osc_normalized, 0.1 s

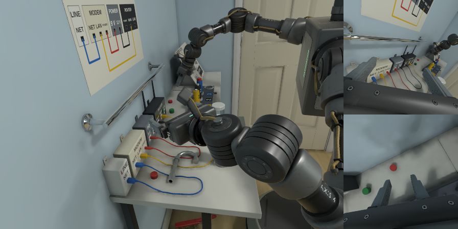R 731 -197 121, 46 -1 -89, -1 -100 0, 46. L 466 458 275, 79 -59 -14, -58 -81 11, 110. Camera 239 904 528, 41 -79 -45, -91 -41 -10

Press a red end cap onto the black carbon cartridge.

[0.077, 0.043, -0.093, 0.013, -0.016, -0.001, 0.16, 0.000, 0.000, 0.000, 0.000, 0.000, 0.000, -1.00]
